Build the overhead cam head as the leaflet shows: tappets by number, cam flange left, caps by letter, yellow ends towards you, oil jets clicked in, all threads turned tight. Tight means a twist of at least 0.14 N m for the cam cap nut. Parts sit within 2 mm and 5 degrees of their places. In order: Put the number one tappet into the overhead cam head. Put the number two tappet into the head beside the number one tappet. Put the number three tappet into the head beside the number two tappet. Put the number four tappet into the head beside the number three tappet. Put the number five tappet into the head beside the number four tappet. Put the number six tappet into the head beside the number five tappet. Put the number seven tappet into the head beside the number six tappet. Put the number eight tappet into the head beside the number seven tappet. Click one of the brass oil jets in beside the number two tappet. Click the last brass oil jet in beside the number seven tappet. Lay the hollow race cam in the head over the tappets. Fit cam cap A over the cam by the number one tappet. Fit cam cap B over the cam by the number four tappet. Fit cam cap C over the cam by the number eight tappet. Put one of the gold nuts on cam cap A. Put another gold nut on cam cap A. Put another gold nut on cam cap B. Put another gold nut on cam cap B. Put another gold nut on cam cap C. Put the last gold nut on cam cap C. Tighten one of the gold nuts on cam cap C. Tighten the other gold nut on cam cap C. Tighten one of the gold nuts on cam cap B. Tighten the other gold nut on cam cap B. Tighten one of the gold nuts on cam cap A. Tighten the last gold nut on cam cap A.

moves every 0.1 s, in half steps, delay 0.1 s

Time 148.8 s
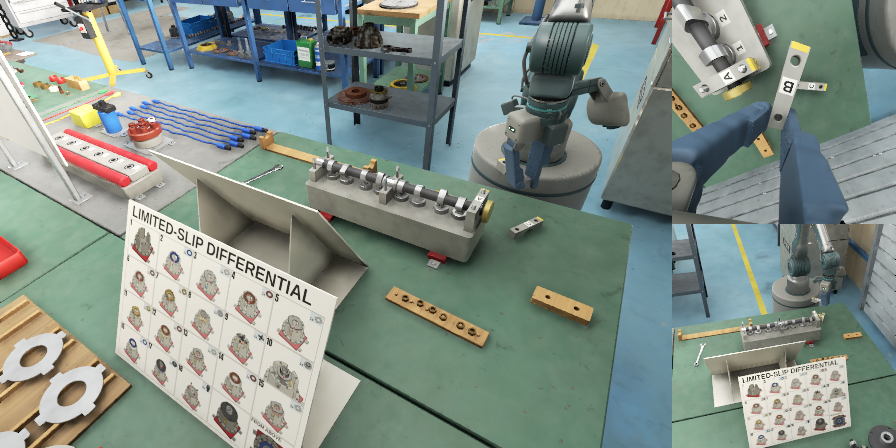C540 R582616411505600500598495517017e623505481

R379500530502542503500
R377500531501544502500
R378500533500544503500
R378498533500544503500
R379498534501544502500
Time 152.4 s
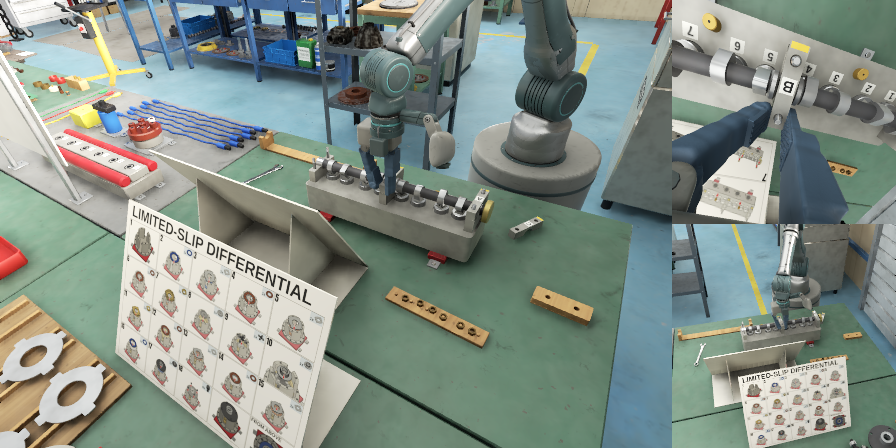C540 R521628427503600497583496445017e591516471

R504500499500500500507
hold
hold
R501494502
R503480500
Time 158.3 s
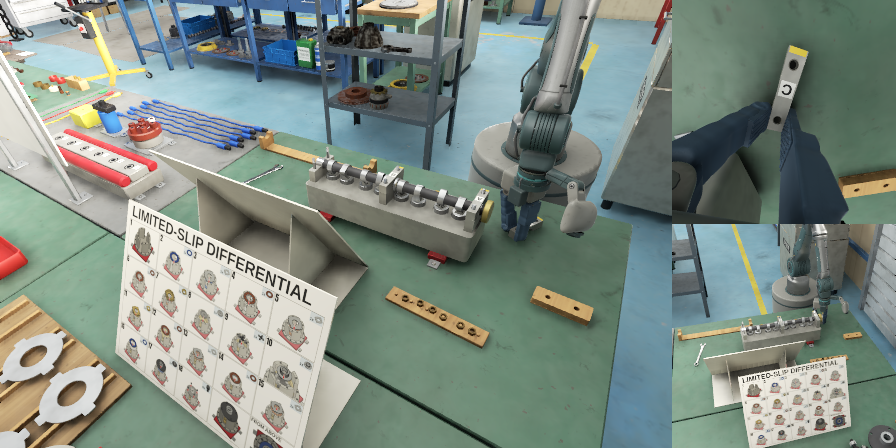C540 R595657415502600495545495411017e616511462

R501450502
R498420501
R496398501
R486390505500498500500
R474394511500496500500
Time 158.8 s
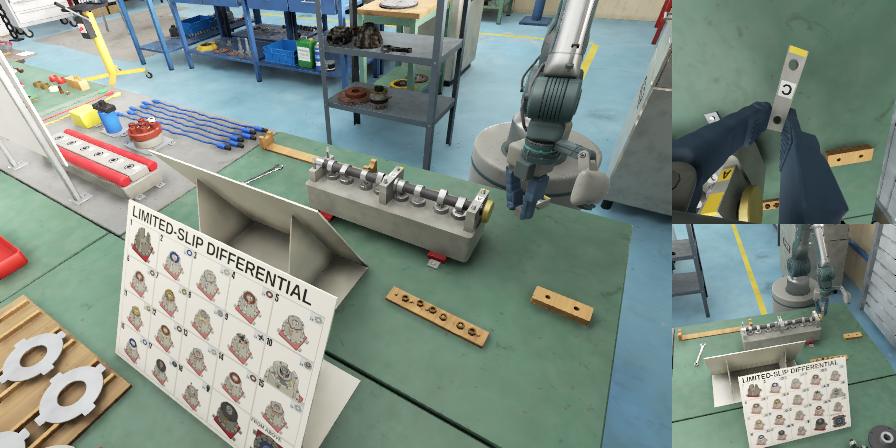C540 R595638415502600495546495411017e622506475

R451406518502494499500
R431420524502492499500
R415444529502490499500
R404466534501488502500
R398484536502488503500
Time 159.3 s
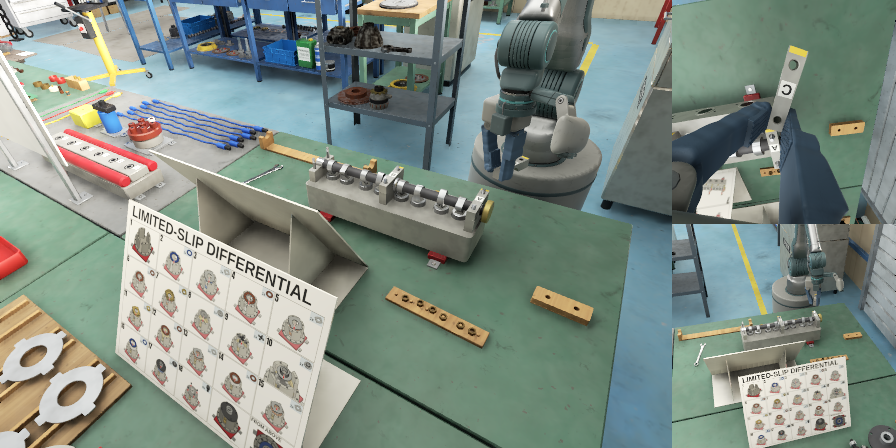C540 R578617421504600494552493415017e627504488

R396494537502488503500
R396498537501486502500
R395500538501486502500
R395500538501486502500
R396500537501486502500
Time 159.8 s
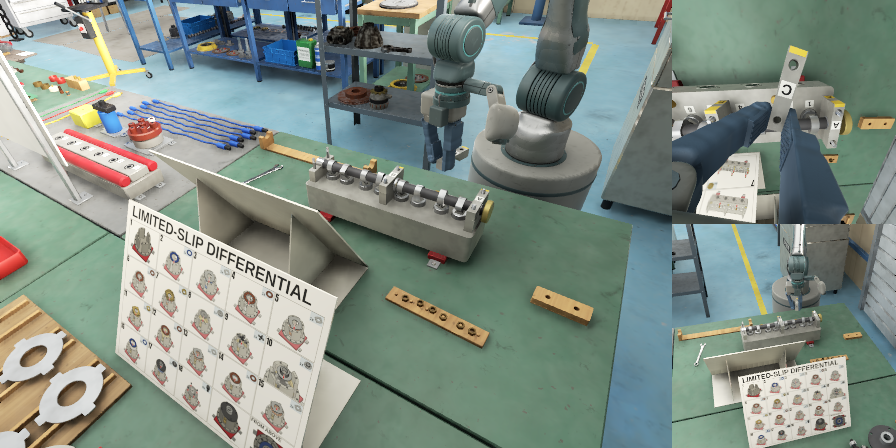C540 R550616430504600495562494422017e616506483

R397498539502488503500
R397498539502488503500
R396500537501486502500
R396500537501486502500
R398500536501488502500
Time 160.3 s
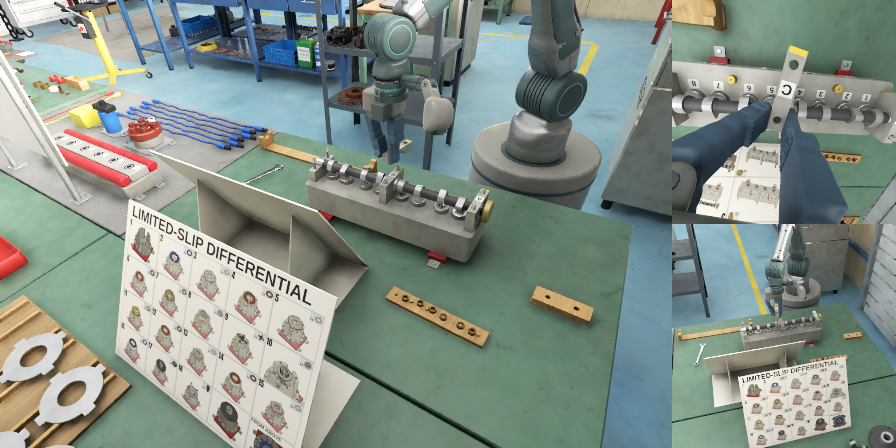C540 R522616440504600496572494431017e599511480

R399500537501488502500
R399500537501486502500
R399500537501486502500
R401498536501488502500
R407500534501488502500
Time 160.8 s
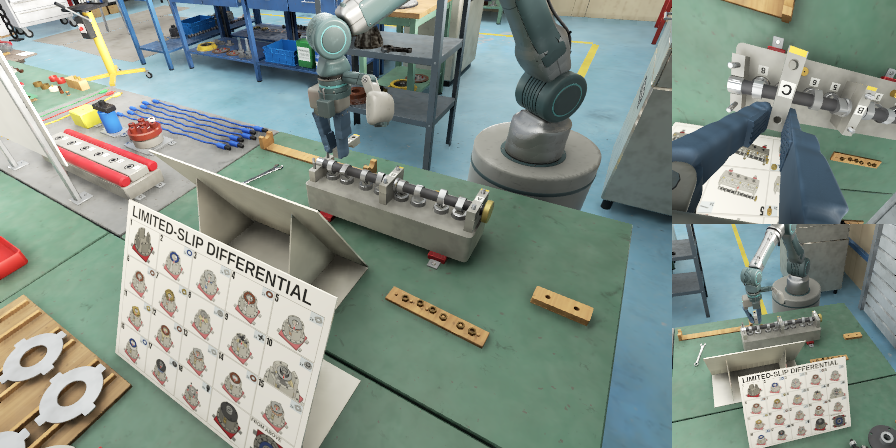C540 R494616450505600496580494440017e579521479

R433508526500490503500
R460516516
R485510506501498502500
hold
R503496500
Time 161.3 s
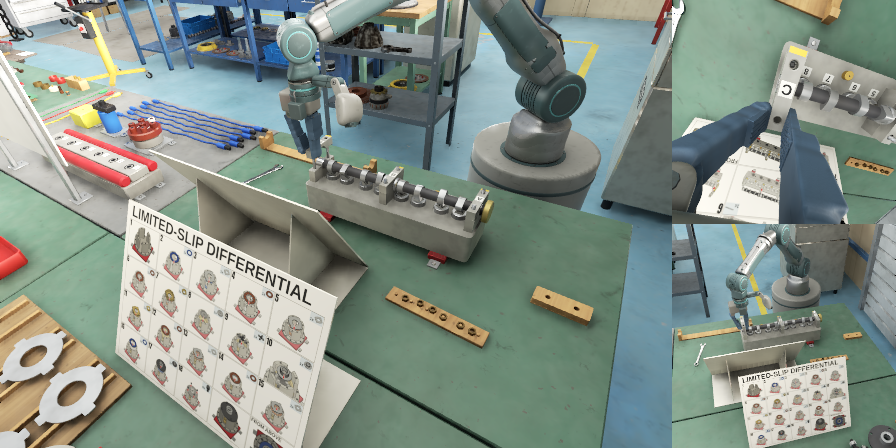C540 R480618454505600497583494445017e567530480

hold
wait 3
R504496499
hold
hold
hold
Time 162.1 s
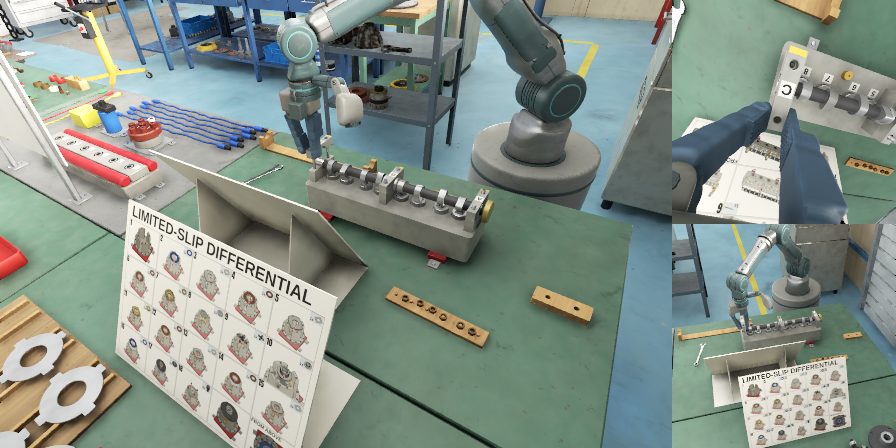C540 R480618454505600497583494445017e567530479

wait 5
R506504501500502503500
R506512501
R504514502
R503514500
R504522499
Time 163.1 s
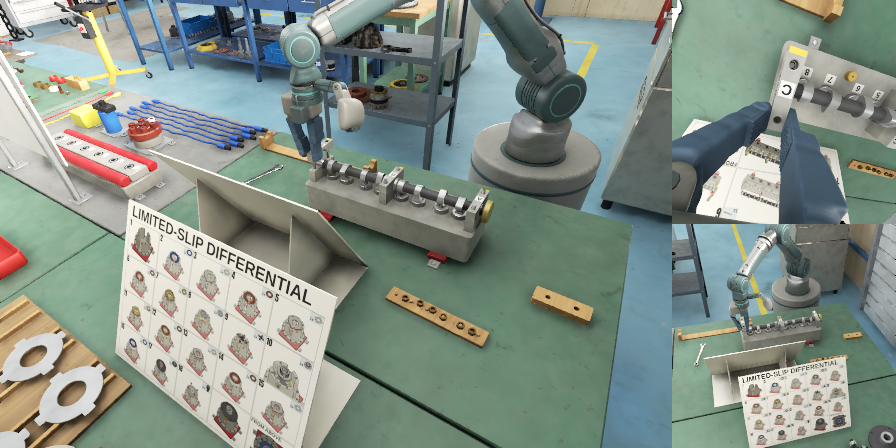C540 R481621455504600497583495445017e567530479

R504524499
R504522499
R503516500
R504508502
hold
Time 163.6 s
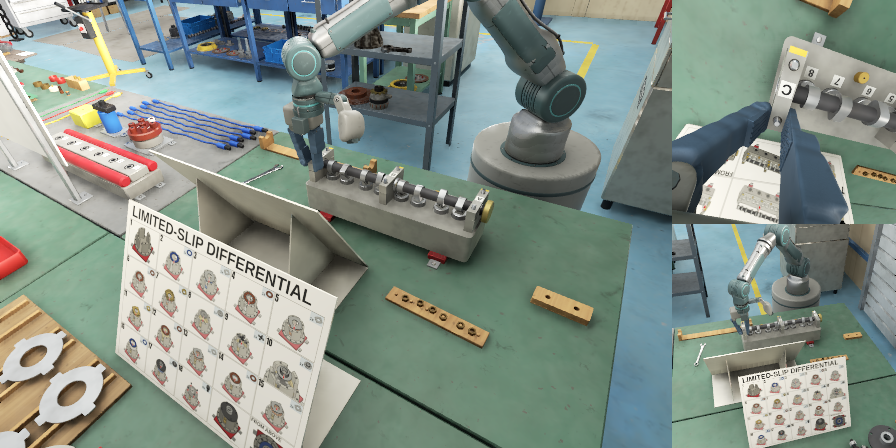C540 R481627454504600497583495444017e565531479

hold
R503500500500500500510
R503500500500500500507
hold
hold
R503496500
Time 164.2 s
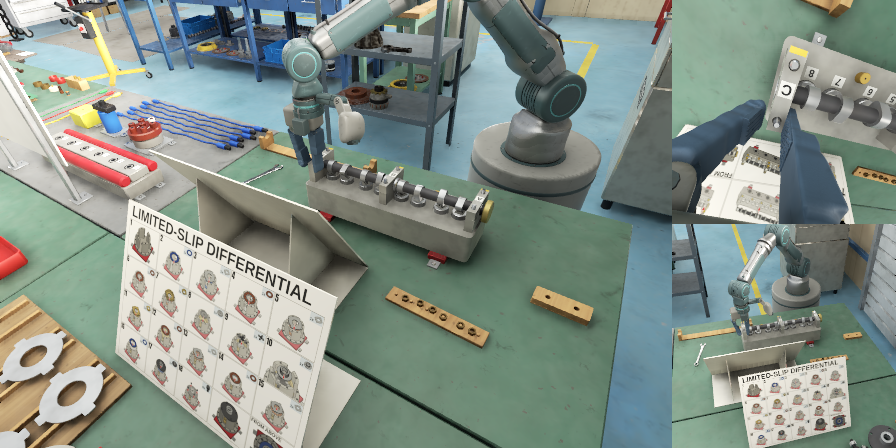C540 R481628454503600497583495444024e565531479

hold
R504488499
R504474499
R504460499
R504450499
R513458484503488508500
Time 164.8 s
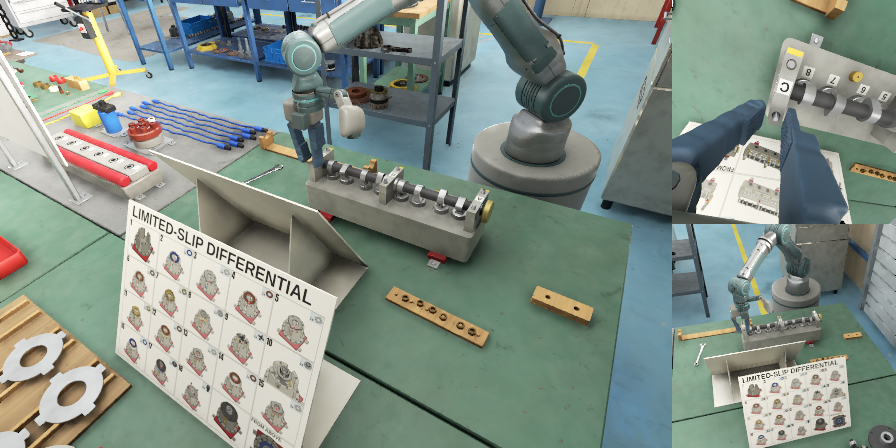C540 R481623454503600497583495444024e567530479

R531476458508472519500
R547490435514460527500
R553494426520452532500
R552496421525450531497
R552494419528450529500
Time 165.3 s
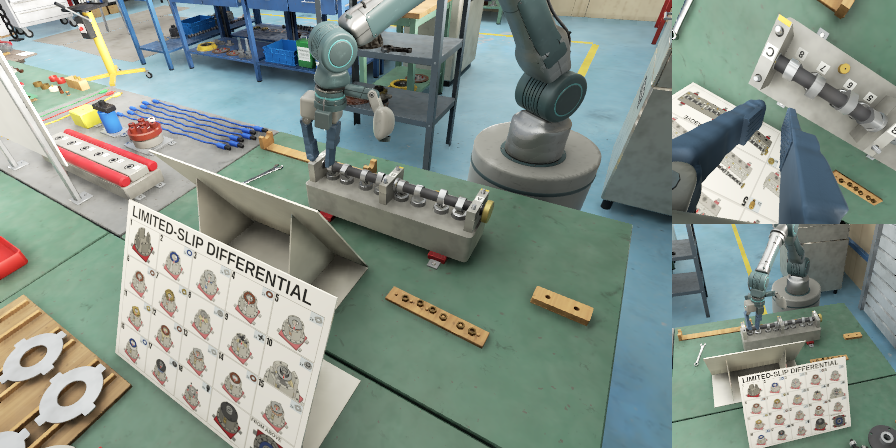C540 R489618442485599506594516470024e581521474

R552494419531450527496
R552494419533452526500
R554492417536454523500
R556490416541456523500
R555490415542458521497
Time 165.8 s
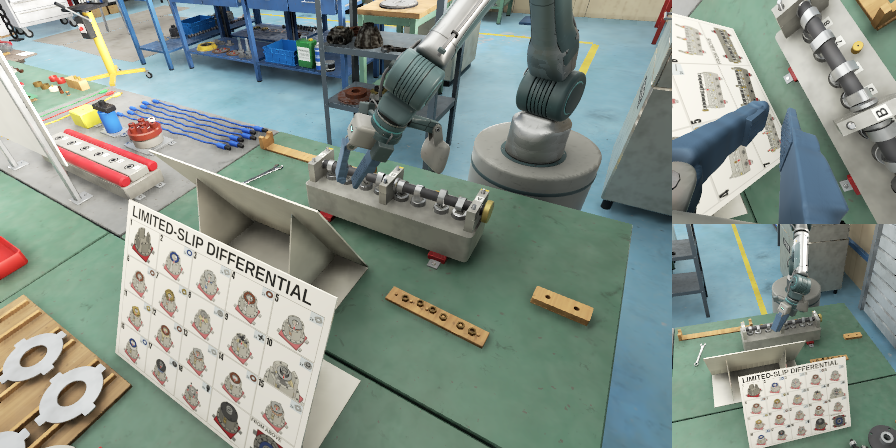C540 R503617420454587520588541523020e595517463

R553490413544460520500
R555488412548462520500
R557488411550466518500
R557492411553468516500
R557498411556472517500
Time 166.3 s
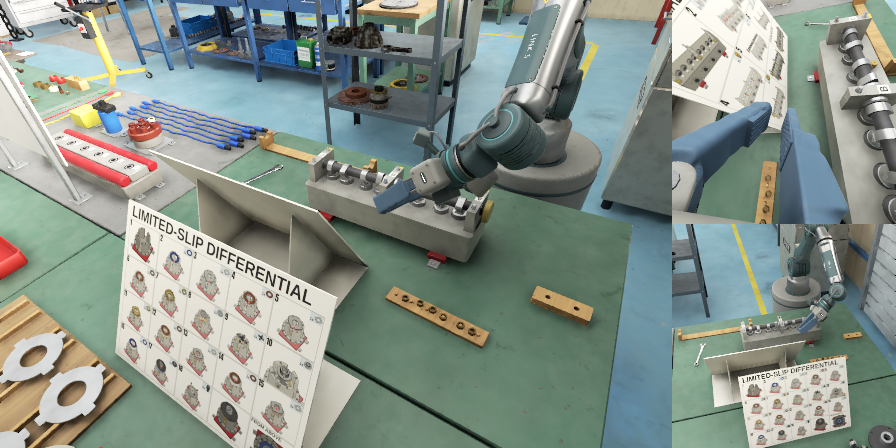C540 R517614395430564532563535569017e603523445

R555514415553476516500
R552536421549480514500
R542560438543484511500
R529580455530490508500
R516592474518494504500
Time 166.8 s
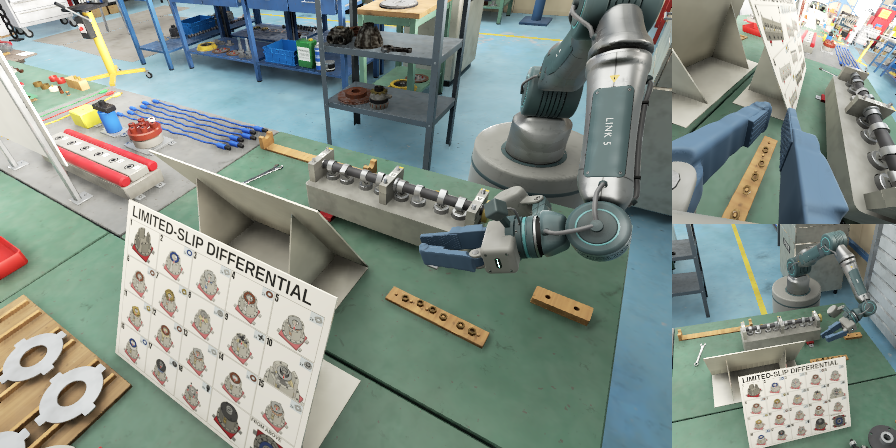C540 R532621372416537539543502590017e609541421

R507598490510498503500
R504586499506498501500
R501566502
R500538503
hold
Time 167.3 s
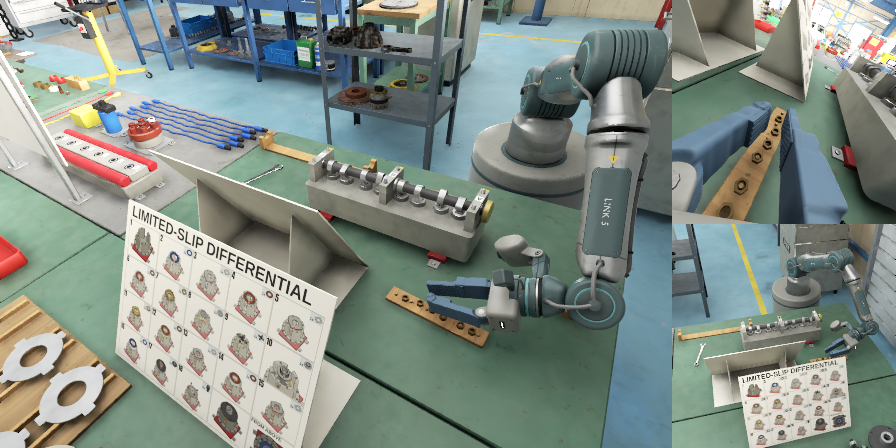C540 R534644368413530540540494591017e609559409

hold
hold
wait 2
R500498503
R496498505
hold
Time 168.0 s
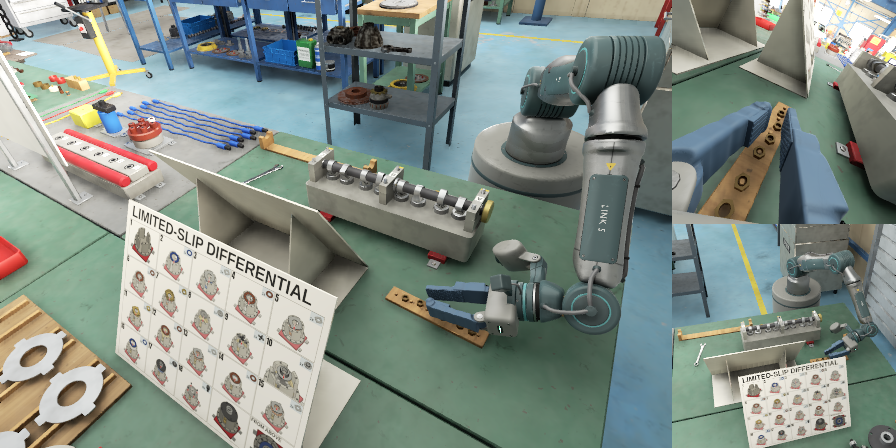C540 R534646368414530540540494591017e608561408

hold
hold
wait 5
R497506502
R497514502500502500500
R497516502
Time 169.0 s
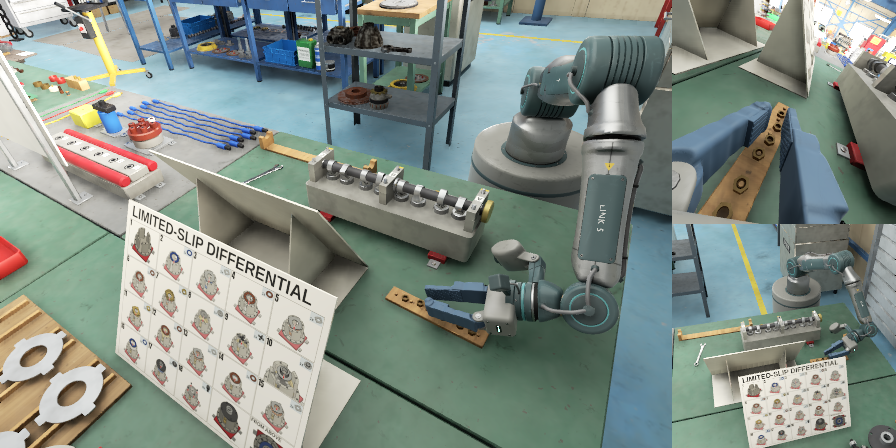C540 R534647368414531540540494591017e608561408

R498512501
R500510503
R501510502
hold
hold
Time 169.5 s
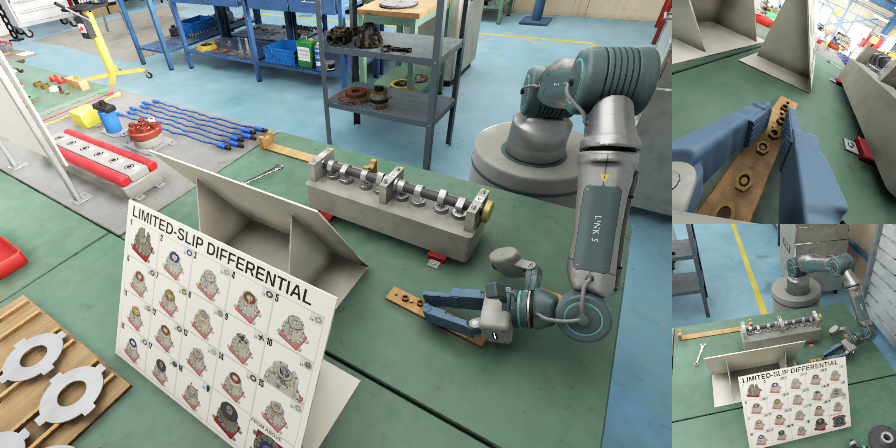C540 R533651368414530541541494591017e607564406

R500500503499500498493
hold
hold
hold
hold
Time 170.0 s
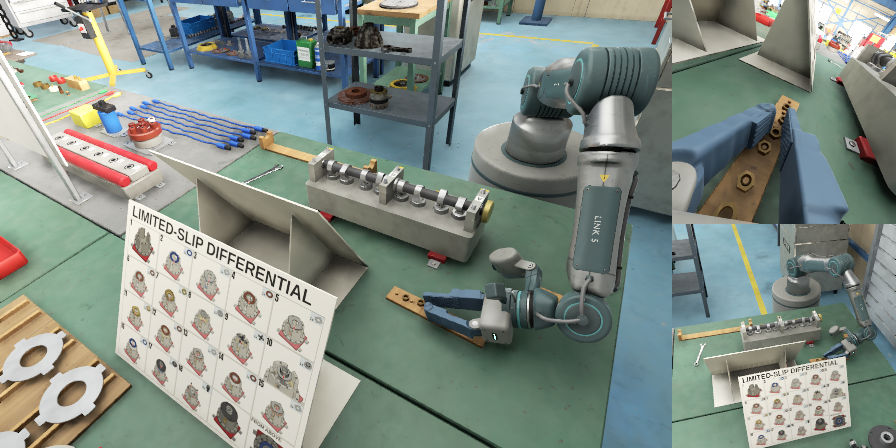C540 R533651368414531541541494591012e607564407

hold
R500486503
R500472503
R500450503
R502432506
R508416514
R515408524
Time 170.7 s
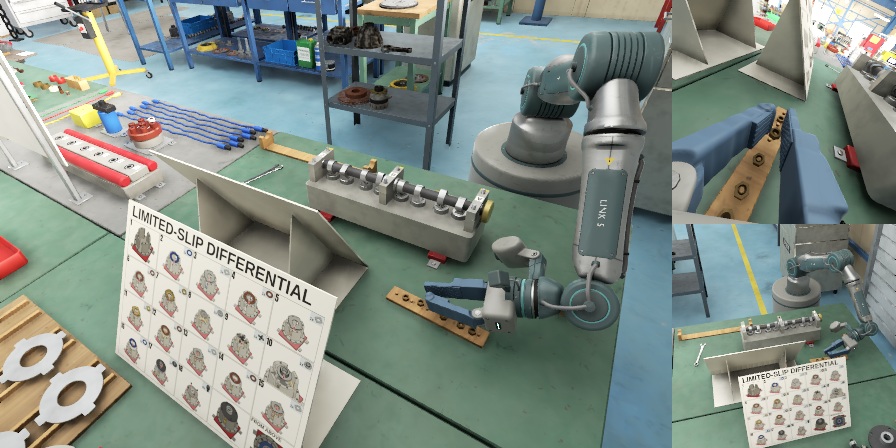C540 R533642368414531541541494591012e608558410

R526412540
R536424558
R544442569
R550458577
R552468581
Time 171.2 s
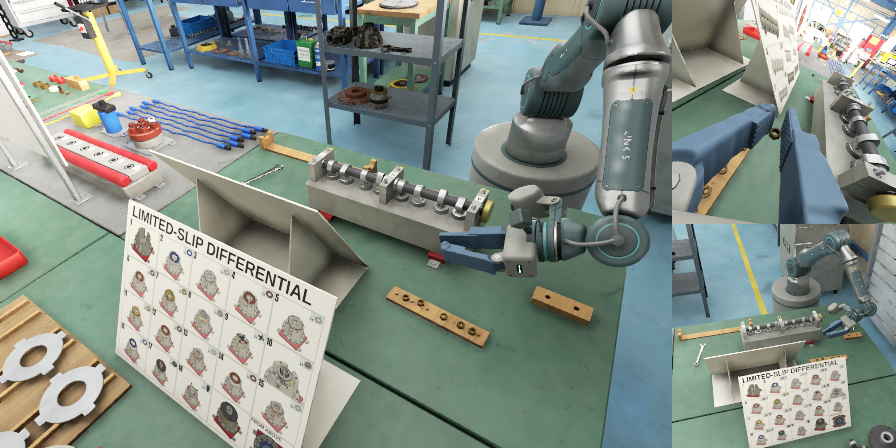C540 R541621380414531540540494591012e614537423

R552470583
R552472581
R549476576
R535492556
R520506535
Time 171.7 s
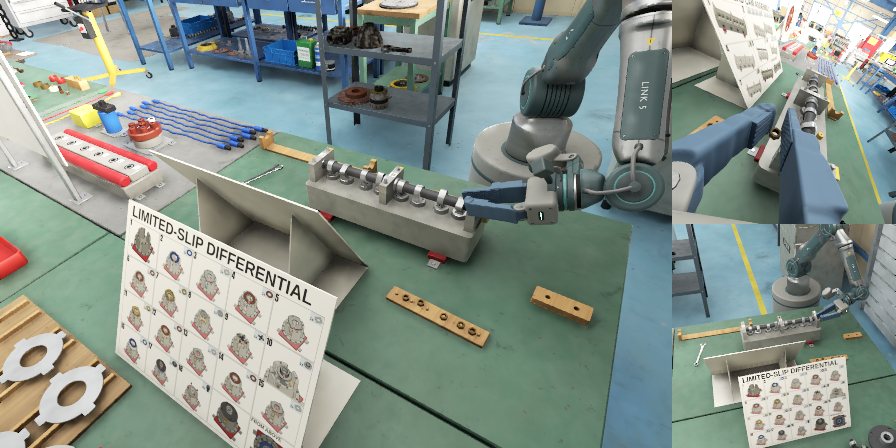C540 R555614401413531539540495592012e622523437

R509508516
hold
R501498504500502500500
R500498503
hold
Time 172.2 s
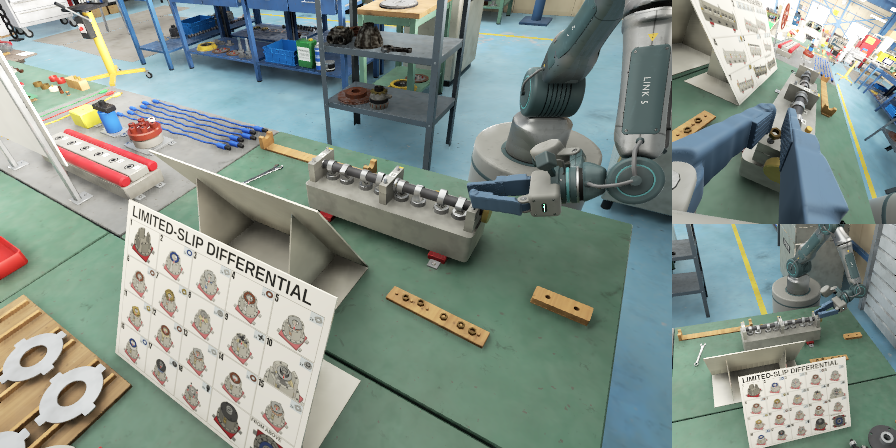C540 R558615405414531541541494591012e624522439

hold
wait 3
R498502504
R497508502
R497508502
R500506503
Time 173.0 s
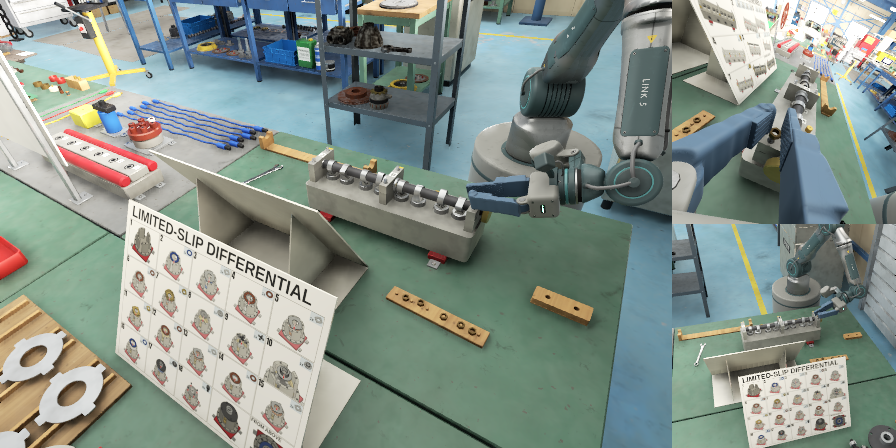C540 R558616405414531541541494591012e623523438

R501504504
R500502503
R500502503
R500504503
hold
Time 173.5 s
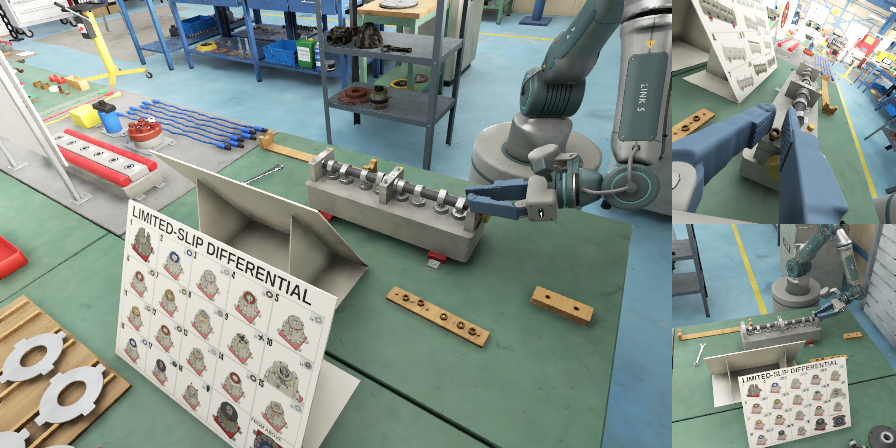C540 R558618405414531541541494591012e623523437

hold
R500500503500500500505
hold
hold
hold
R500494503
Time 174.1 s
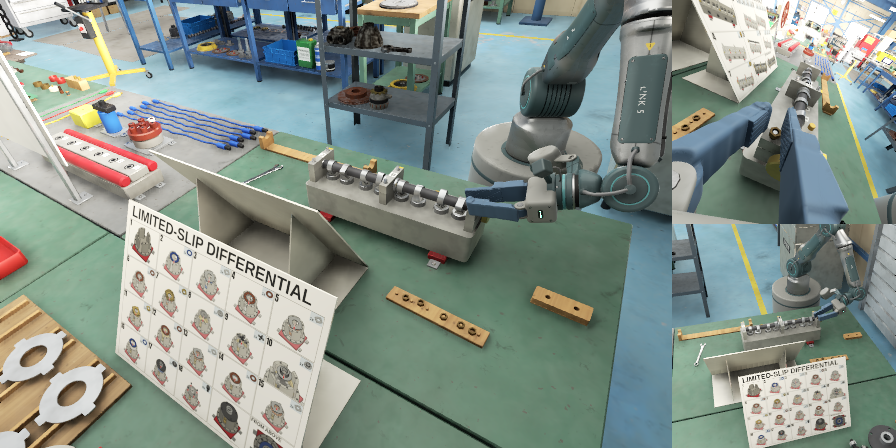C540 R558618405414531541541494591017e623524436

R501482504
R497472500
R486476473499494498500
R471490445499488498500
R460502423499484498500
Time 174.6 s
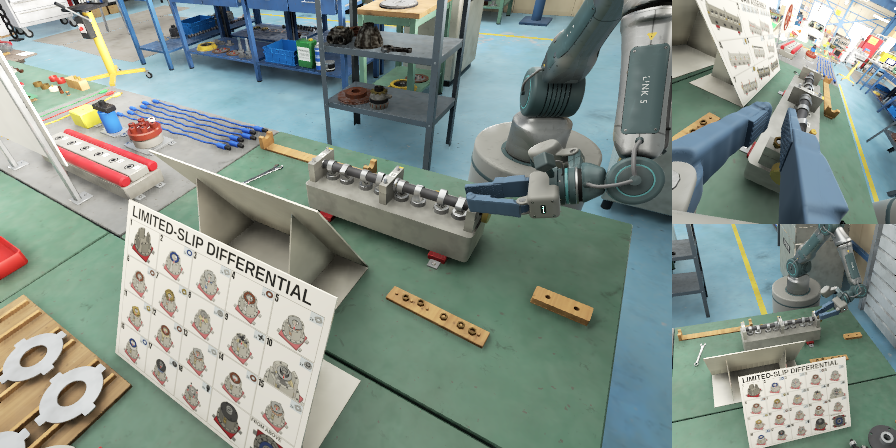C540 R556614401413532538538494592017e623522438

R457510415499482498500
R456514414500482500500
R456518414498480501500
R457528415498480501500
R462542422498482501500
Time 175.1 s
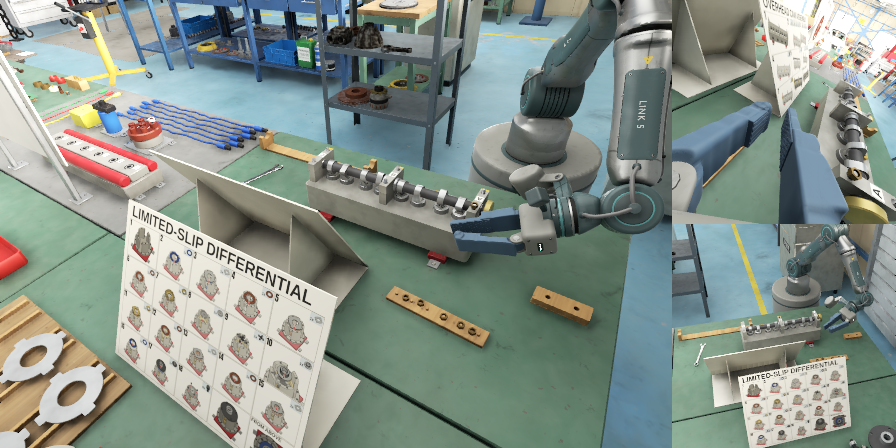C540 R544618378408532524524494597017e618530429

R469560436500484503500
R475574451500488503500
R484584467500492500500
R490584483500494500500
R495568493
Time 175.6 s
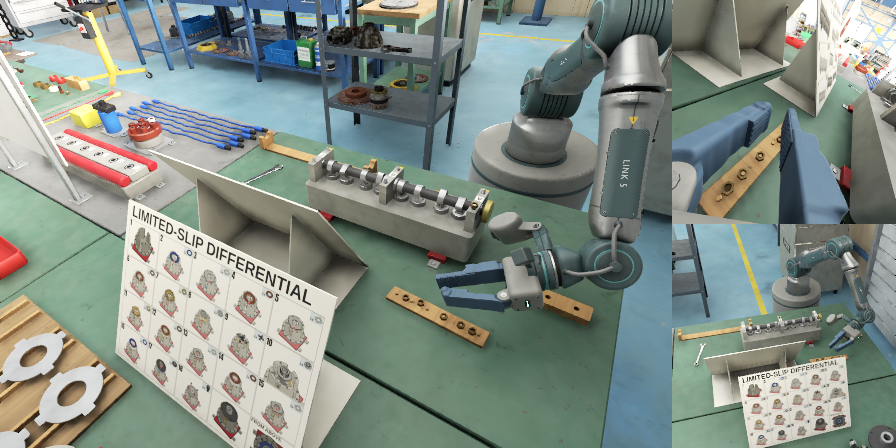C540 R537637363406531516515494599017e613545416

R500546500
R501522502
hold
hold
hold
hold
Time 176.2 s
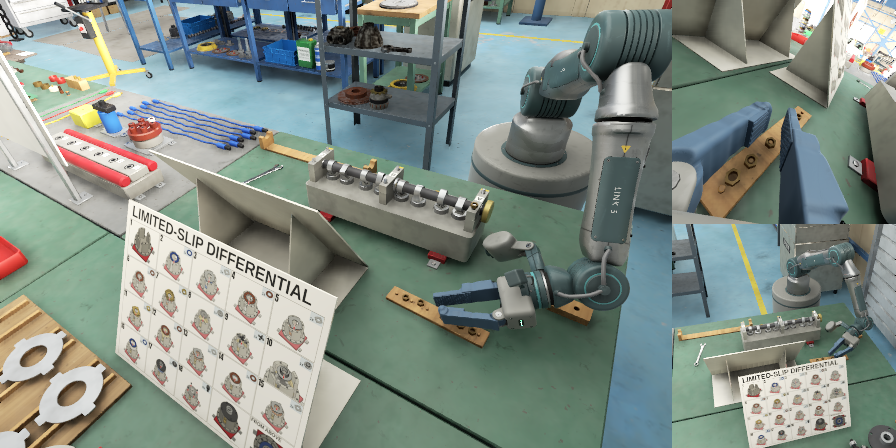C540 R537646363406531514513494599017e612553412

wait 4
R501508504
R501518504
R500518503
R500512503
R500510503
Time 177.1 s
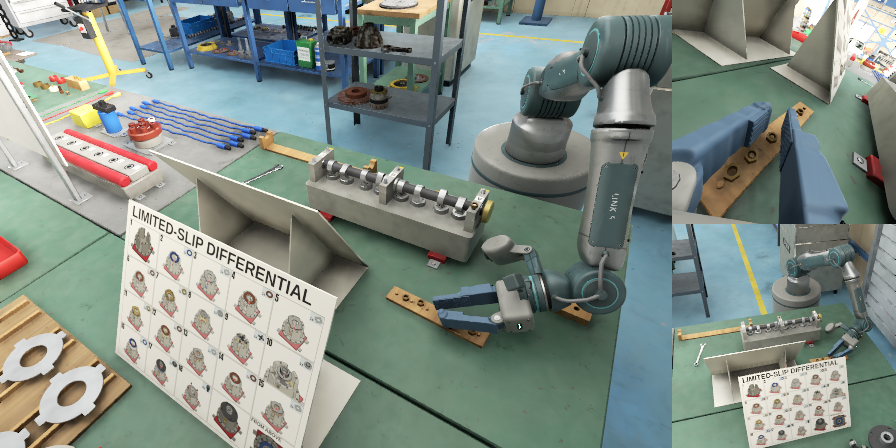C540 R537649363406531514513494599017e612555411

R500510503
R500506503
hold
hold
R500500503500500500493
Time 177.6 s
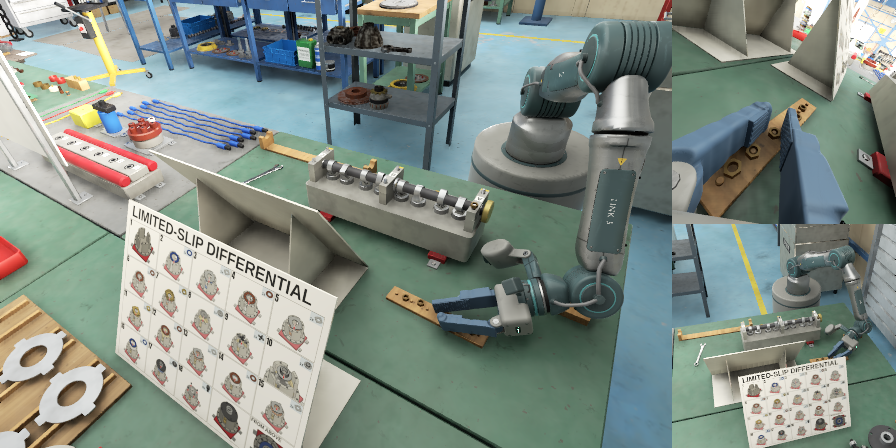C540 R537651363406530514513494599017e611556410

hold
hold
hold
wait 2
R500486503
R500468503
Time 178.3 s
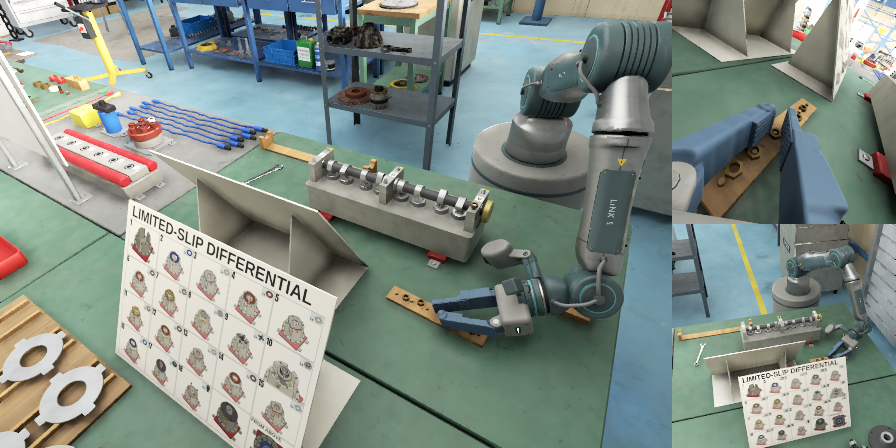C540 R537651363406530514513495599012e611556410

R500438503
R501416504
R505400511
R511396522500502500500
R519400540500504500500
